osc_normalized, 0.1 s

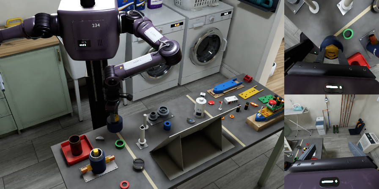R 511 -384 477, 78 35 -52, 41 -91 0, 110. L 323 90 131, 0 0 -100, 94 -35 0, 40. Base. Camera 1372 111 1107, -78 9 -62, 11 99 1

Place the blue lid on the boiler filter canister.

[0.000, 0.000, 0.000, 0.000, 0.000, 0.000, -1.00, 0.006, -0.004, 0.145, -0.002, -0.002, 0.104, 0.98, 0.000, 0.000, 0.000]
